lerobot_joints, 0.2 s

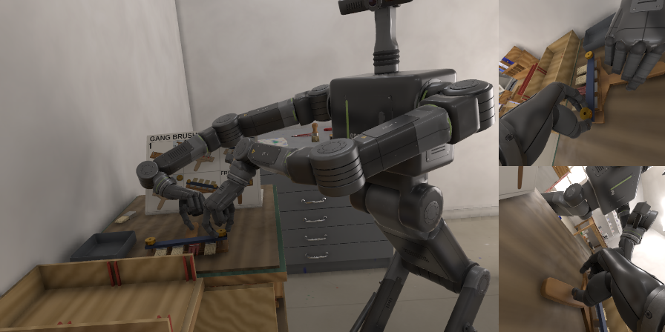R joints 76 43 -95 44 144 -104 -146, 461 -310 46, 1 47 -88, -72 61 32, 20, tips 15 22 124, 15 71 125, 6 43 74, -10 40 66, -21 39 60. L joints 76 -11 -91 79 39 -87 89, 447 -182 64, 0 0 -100, -100 5 0, 24, tips 17 -27 124, 24 -66 126, 6 -66 125, -10 -43 56, -22 -42 51. Torso joints 330. Base. Camera 822 660 473, -48 -84 -25, -85 52 -10
{"right_j1.pos": 76.2, "right_j2.pos": 43.5, "right_j3.pos": -95.3, "right_j4.pos": 43.6, "right_j5.pos": 143.9, "right_j6.pos": -104.2, "right_j7.pos": -145.7, "right_grip.pos": 21, "right_thumb_x.pos": 14.6, "right_thumb_y.pos": 22.2, "right_thumb_z.pos": 123.9, "right_index_x.pos": 14.9, "right_index_y.pos": 71.4, "right_index_z.pos": 125.1, "right_middle_x.pos": 6.4, "right_middle_y.pos": 43.4, "right_middle_z.pos": 74.4, "right_ring_x.pos": -9.9, "right_ring_y.pos": 40.0, "right_ring_z.pos": 66.2, "right_little_x.pos": -21.4, "right_little_y.pos": 39.2, "right_little_z.pos": 59.6, "left_j1.pos": 76.5, "left_j2.pos": -10.7, "left_j3.pos": -91.2, "left_j4.pos": 79.0, "left_j5.pos": 38.5, "left_j6.pos": -87.1, "left_j7.pos": 88.6, "left_grip.pos": 25, "left_thumb_x.pos": 16.8, "left_thumb_y.pos": -27.4, "left_thumb_z.pos": 124.2, "left_index_x.pos": 24.2, "left_index_y.pos": -65.9, "left_index_z.pos": 125.6, "left_middle_x.pos": 5.8, "left_middle_y.pos": -66.4, "left_middle_z.pos": 124.7, "left_ring_x.pos": -10.0, "left_ring_y.pos": -42.6, "left_ring_z.pos": 55.8, "left_little_x.pos": -21.7, "left_little_y.pos": -41.7, "left_little_z.pos": 50.9, "t1.pos": 330.1, "forward.pos": 0.0, "left.pos": 0.0, "turn_left.pos": 0.0}

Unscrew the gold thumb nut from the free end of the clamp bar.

{"right_j1.pos": 75.9, "right_j2.pos": 43.1, "right_j3.pos": -95.4, "right_j4.pos": 42.6, "right_j5.pos": 143.9, "right_j6.pos": -104.7, "right_j7.pos": -146.0, "right_grip.pos": 32, "right_thumb_x.pos": 18.4, "right_thumb_y.pos": 11.8, "right_thumb_z.pos": 125.4, "right_index_x.pos": 14.7, "right_index_y.pos": 71.5, "right_index_z.pos": 125.1, "right_middle_x.pos": 6.3, "right_middle_y.pos": 42.8, "right_middle_z.pos": 74.2, "right_ring_x.pos": -10.7, "right_ring_y.pos": 40.1, "right_ring_z.pos": 66.3, "right_little_x.pos": -21.2, "right_little_y.pos": 39.2, "right_little_z.pos": 59.7, "left_j1.pos": 78.6, "left_j2.pos": -2.7, "left_j3.pos": -92.2, "left_j4.pos": 84.2, "left_j5.pos": 45.9, "left_j6.pos": -67.4, "left_j7.pos": 62.5, "left_grip.pos": 33, "left_thumb_x.pos": 15.8, "left_thumb_y.pos": -22.4, "left_thumb_z.pos": 124.2, "left_index_x.pos": 24.2, "left_index_y.pos": -71.9, "left_index_z.pos": 124.6, "left_middle_x.pos": 5.8, "left_middle_y.pos": -70.3, "left_middle_z.pos": 124.7, "left_ring_x.pos": -10.0, "left_ring_y.pos": -42.6, "left_ring_z.pos": 58.8, "left_little_x.pos": -21.7, "left_little_y.pos": -39.7, "left_little_z.pos": 54.9, "t1.pos": 328.5, "forward.pos": 0.1, "left.pos": -0.1, "turn_left.pos": 0.0}
